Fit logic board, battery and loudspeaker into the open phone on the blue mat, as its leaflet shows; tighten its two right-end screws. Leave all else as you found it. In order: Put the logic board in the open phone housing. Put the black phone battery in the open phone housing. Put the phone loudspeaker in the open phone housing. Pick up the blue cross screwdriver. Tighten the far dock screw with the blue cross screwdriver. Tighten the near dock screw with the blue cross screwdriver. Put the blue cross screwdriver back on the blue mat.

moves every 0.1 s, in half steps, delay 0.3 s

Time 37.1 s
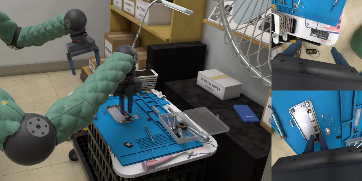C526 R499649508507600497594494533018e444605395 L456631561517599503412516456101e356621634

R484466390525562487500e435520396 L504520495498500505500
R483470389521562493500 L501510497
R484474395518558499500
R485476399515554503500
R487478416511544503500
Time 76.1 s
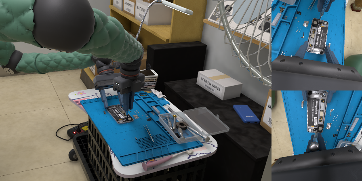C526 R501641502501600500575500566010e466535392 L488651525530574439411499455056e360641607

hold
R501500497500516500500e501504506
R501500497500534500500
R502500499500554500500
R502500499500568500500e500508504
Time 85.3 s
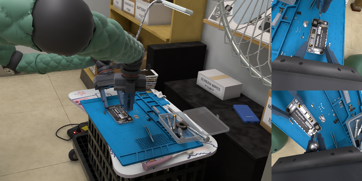C526 R501641502500600500600500502010e466536391 L488651525530574440410499455056e360642607

R501498497500534500500
R501498497500552500500
R500498496500566500500e501508506
R499498498500574500500
R499498498500576500500
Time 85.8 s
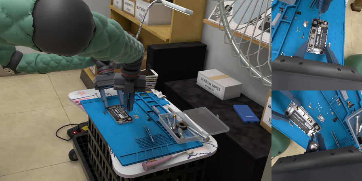C526 R502641502500600500599500490010e466537391 L488651525530574439410499455056e360642607

R499498498500576500500e501510506
R499498498501576502500
R499498498501574502500e501508506
R500498496500574500500
R498498496500576500500
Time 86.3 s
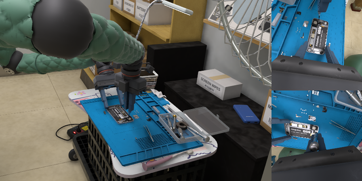C526 R502641502500600500571499430010e466537391 L488651525530574439410499456056e360642607

R498498496500576500500
R499498498500576500500e500512504
R499498498502576499500
R499498498502576499500e501510506
R498500496500574500500
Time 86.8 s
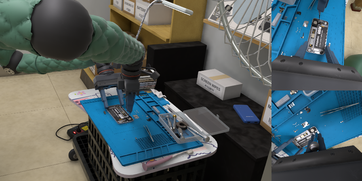C526 R502641501500600500508500400010e465538390 L488651525530574439410499456056e360642607

R496498497500576500500e501510506
R496498497500574500500
R497498499501574502500e500512504
R499498498501574502500
R499500498500560500500
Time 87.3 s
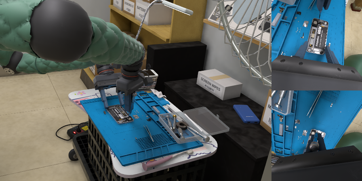C526 R502641501500600500441500420010e465539389 L488651525530574439410499456056e360642607

R499498498500544500500
R499496498500524500500
R499494498
R499490498
R499488498e502498508
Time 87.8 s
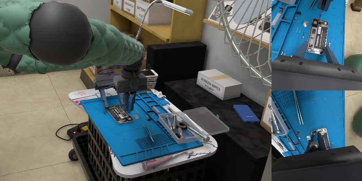C526 R502641501500600500406500466010e465540389 L488651525530574439410499455056e360642607

Re502500508
hold
hold
hold
R499496498501476497500
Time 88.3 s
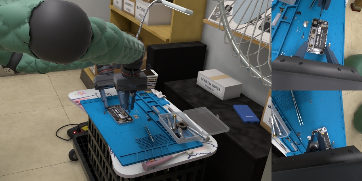C526 R502640501500600500405500469010e465539388 L488651525530574440410499455056e360642607

R499496498501448497500
R500496500500422500500e502498508
R501496502500404500500
R501496502500394500500e503504514
R499498498500392500500
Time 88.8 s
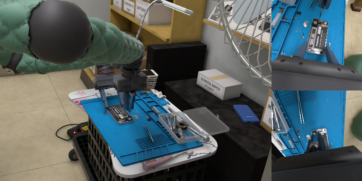C526 R502640501501600500413501451010e465539388 L488651525530574440410499455056e360642607

R498498501500392500500e502504512
R498500501500394500500
R499496503499392498500e503502514
R498498501499392498500
R498496501500392500500e502498508
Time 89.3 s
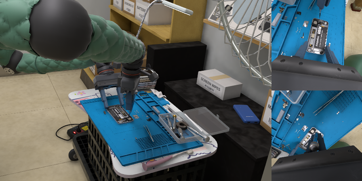C526 R502640501500600500490500401010e465538389 L488651525530574440410499455056e360641607

R497498499500394500500
R498496501500394500500e501502506
R498496501500392500500
R497496499499394498500e501502506
R497498499499394498500
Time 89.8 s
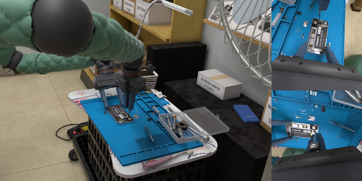C526 R502640502500600500579500439010e466537390 L488651525530574439410499455056e360642607

R497496499500392500500e501504506
R495498498500390500500
R496496497502392499500e502502508
R496498497500392500500
R497496499500394500500e501506506
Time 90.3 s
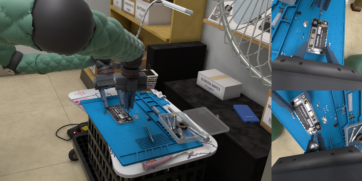C526 R501640502500600500594500533010e466536391 L488651525530574439410499455056e360642607

R497498499500394500500
R498496496502392499500e501506506
R498498496502392499500
R500498496501394497500e502504508
R498502496499394498500
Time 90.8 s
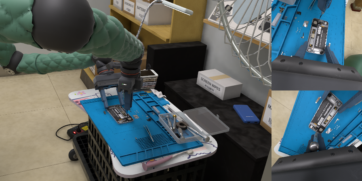C526 R501639502500600500522500598010e466535391 L488651525530574440410499455056e360642607

R501498497500408500500e501506506
R499500498500430500500
R499502498500458500500
R497504499500482500500
hold
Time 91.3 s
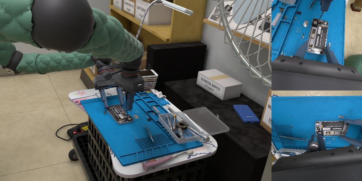C526 R501640501500600500433500574010e466534390 L488651525530574439410499455056e360642607

R499500498500502500500
R499498498500516500500
R499498498500532500500
R497498499500552500500e501508506
R498498501500572500500
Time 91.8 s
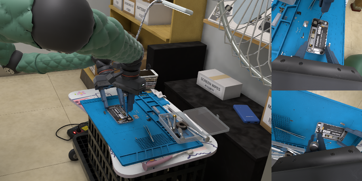C526 R501641501500600500420500560010e466535391 L488651525530574439410499455056e360642607

R498498501500580500500e501508506
R498498501500582500500
R498498501500582500500e501510506
R500498500500582500500
R500498500500584500500e501510506
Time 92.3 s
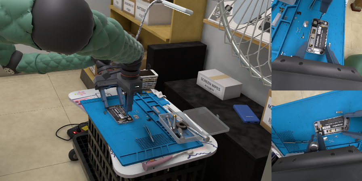C526 R501641501500600500461500592010e466535391 L488651525530574440410499455056e360642607

R500498500500582500500
R499498503500582500500e501510511
R500498500500582500500 Le502494495
R500498500502568499500e501510506
R499500498502552499500
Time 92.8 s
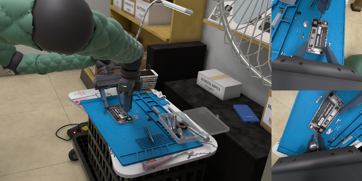C526 R501641501500600500537500593010e466536391 L488651525530574439411499455056e360643607

R499496498501530502500
hold
hold
hold
R498496501
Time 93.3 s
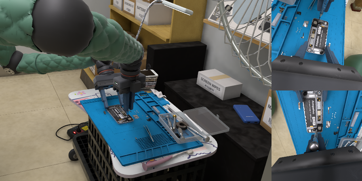C526 R501641502500600500580500560010e466536391 L488651525530574439410499455056e360642607

R496494502
hold
hold
R499498498
R499500498
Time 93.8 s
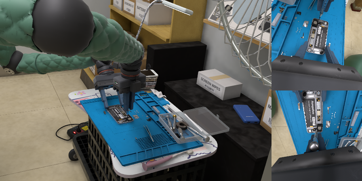C526 R501641502500600500581500559010e466536391 L488651525530574439410499455056e360642607

R499500498
R499500498500502500500
R499498498500516500500
R499498498500534500500
R500498500500554500500e501504506
R500498500500568500500
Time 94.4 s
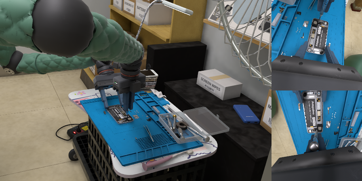C526 R501641502500600500581500559010e466537391 L488651525530574439410499455056e360642607

R502498499500576500500
R502498499500578500500e500510504
R501498497500576500500
R499498498500576500500
R501498497500576500500e500512504
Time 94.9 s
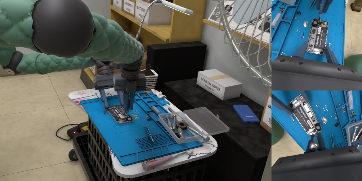C526 R501641502500600500599500511010e466537391 L488651525530574439410499455056e360642607

R501498497500578500500
R499498498500578500500e501510506
R499498498500576500500
R499498498501576502500e500514504
R501498497501576502500
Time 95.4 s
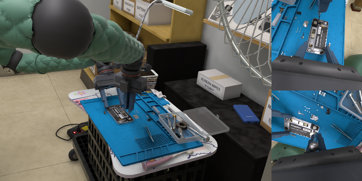C526 R502641502500600500581500442010e466538390 L488651525530574439410499455056e360642607

R499498498502576499500e501510506
R498498496502576499500
R498498496500578500500e500512504
R500498496500576500500
R498498496500578500500e501508506
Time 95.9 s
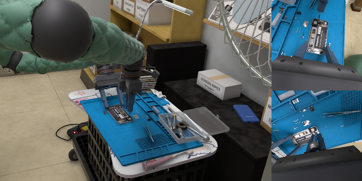C526 R502641501500600500523500403010e465539390 L488651525530574440410499455056e360642607

R498498496500578500500
R498498496500574500500
R498498496500576500500e500514504
R498498496500576500500
R497498499500576500500e500510504
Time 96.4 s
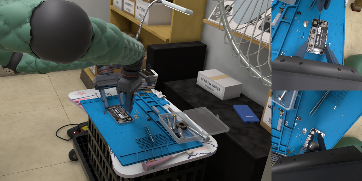C526 R502641501500600500453500412010e465540389 L488651525530574439410499455056e360642607

R497498499500562500500
R497498499500544500500
R499496498502524499500
R499492498
R499490498500500500500
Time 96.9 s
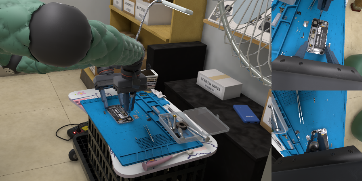C526 R502641501500600500408500461010e465541388 L488651525530574440410499455056e360642607

R497490499
R497492499
hold
hold
hold
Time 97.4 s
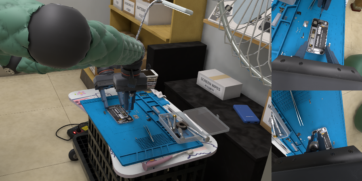C526 R501640501500600500404500470010e465541388 L488651525530574440410499455056e360642607

R500498500500476500500e502500508
R500498500500448500500
R502496499500422500500
R502496499500402500500e502500512
R500498500500394500500
